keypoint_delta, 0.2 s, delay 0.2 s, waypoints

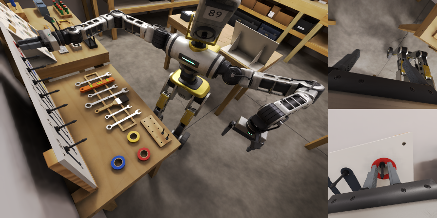R -540 422 593, -77 0 -64, -64 0 77, 26. L 413 549 280, 0 100 0, -82 0 58, 110. Base. Camera 760, 12 79 60, 99 -16 0

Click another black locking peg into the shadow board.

R520500520500500500500500500 L501500500 B500500500
